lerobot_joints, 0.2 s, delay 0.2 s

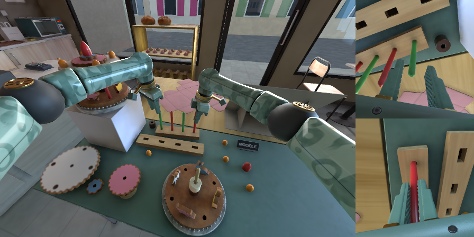R joints 91 10 -82 46 118 -102 -24, 638 -92 115, 0 15 -99, -100 -1 0, 11. L joints 103 14 -96 55 125 -95 24, 647 105 175, 11 -11 -99, 71 71 0, 31. Torso joints 292. Base. Head 0 41. Camera 169 0 535, 75 0 -66, 0 -100 0
{"right_j1.pos": 91.1, "right_j2.pos": 9.9, "right_j3.pos": -82.0, "right_j4.pos": 45.7, "right_j5.pos": 118.4, "right_j6.pos": -101.7, "right_j7.pos": -23.8, "right_grip.pos": 10, "left_j1.pos": 103.2, "left_j2.pos": 14.5, "left_j3.pos": -96.3, "left_j4.pos": 55.2, "left_j5.pos": 125.4, "left_j6.pos": -94.7, "left_j7.pos": 24.0, "left_grip.pos": 28, "t1.pos": 291.8, "forward.pos": 0.0, "left.pos": 0.0, "turn_left.pos": 0.0, "pan.pos": -0.1, "tilt.pos": 41.2}

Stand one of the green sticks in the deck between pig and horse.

{"right_j1.pos": 95.4, "right_j2.pos": 13.2, "right_j3.pos": -82.0, "right_j4.pos": 54.3, "right_j5.pos": 122.6, "right_j6.pos": -106.1, "right_j7.pos": -11.6, "right_grip.pos": 8, "left_j1.pos": 98.2, "left_j2.pos": 9.7, "left_j3.pos": -95.8, "left_j4.pos": 46.9, "left_j5.pos": 121.7, "left_j6.pos": -91.2, "left_j7.pos": 19.1, "left_grip.pos": 28, "t1.pos": 291.8, "forward.pos": -0.1, "left.pos": 0.1, "turn_left.pos": 0.0, "pan.pos": -0.1, "tilt.pos": 41.2}
